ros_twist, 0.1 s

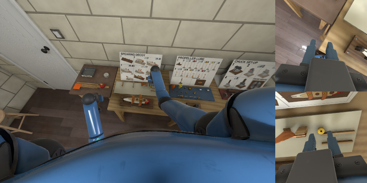R 598 -231 58, 0 0 -100, -14 -99 0, 31. L 456 254 158, 42 4 -91, 10 -99 0, 28. Camera 95 -10 863, 48 -7 -87, -15 -99 0

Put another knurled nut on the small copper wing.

right_twist: {linear: {x: 0.003, y: -0.002, z: -0.039}, angular: {x: 0.00, y: -0.02, z: 0.32}}
right_gripper: {position: 0.031}
left_twist: {linear: {x: 0.000, y: 0.000, z: 0.000}, angular: {x: 0.00, y: 0.00, z: 0.00}}
left_gripper: {position: 0.028}
